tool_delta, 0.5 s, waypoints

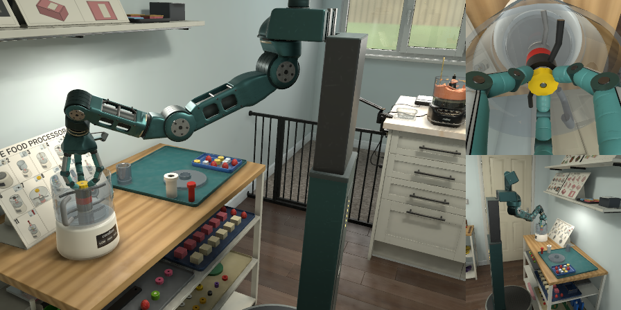R -418 493 1063, 3 99 -10, 48 -10 -87, 27, tips 0 -22 151, 18 10 150, -21 12 151. Base. Camera 699, 1 35 94, 100 -2 0

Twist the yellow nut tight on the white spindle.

R501500498501493565485t500529483i469482477m537479471 B500500500
